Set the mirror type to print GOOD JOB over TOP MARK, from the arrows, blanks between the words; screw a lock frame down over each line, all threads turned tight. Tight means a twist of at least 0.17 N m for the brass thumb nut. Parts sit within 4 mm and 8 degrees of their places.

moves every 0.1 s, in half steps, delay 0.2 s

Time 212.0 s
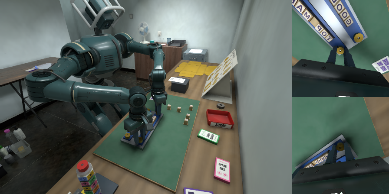C531 R492618356500600500412500453024e418548351 L514618403501600500501500600022e517551477

R502496499498618501500e503494501 L501498502503618501500
R502496499498616501500 L501498502503614501500
R502496499498602501500 L501498502502602499500
R502496499498582501500 L501498502502584499500
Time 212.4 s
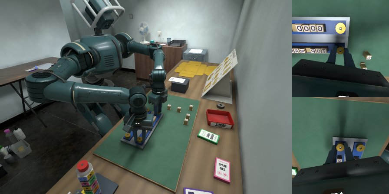C531 R492618356501600500407500538024e418548351 L514618403500600501578499562022e517552477

R502496499498548501500 L501498502502548499500
L501498502502516499500
R500496500500502500500
hold
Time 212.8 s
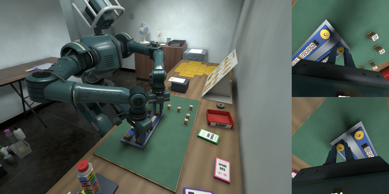C531 R492618356501600500437500578024e418548351 L514618403500600501599499517022e517552477

R500496500500494500510 L501498502502496499510
R500496500500466500508 L501498502502468499500
R500498500500434500500e503494501 L500498500500434500500
R499502498500408500500 L499500498499406498500
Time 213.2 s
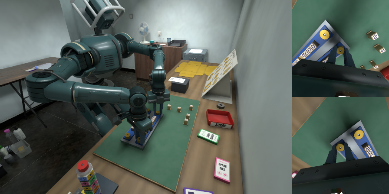C531 R493617356501600500433501575031e418548351 L515617403501600501598499521030e517552477

R500500500500392500500 L500502500499392498500
R498500501500386500500 L498500501499386498500
R498500501500384500500 L498500501499384498500
R500500500500384500500e501496502 L499500498497384499500
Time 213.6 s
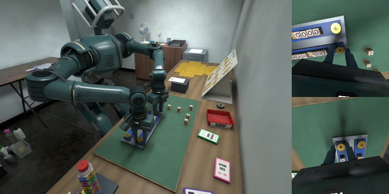C531 R492617356501600500401501511032e418548351 L515618403501600501559498581032e517551477

R500500500500382500500 L499500498497382499500e500490500
R500498500500384500500 L500498500499384498500
R500500500500382500500 L500498500499384498500
R500504500500384500500 L500502500497384499500
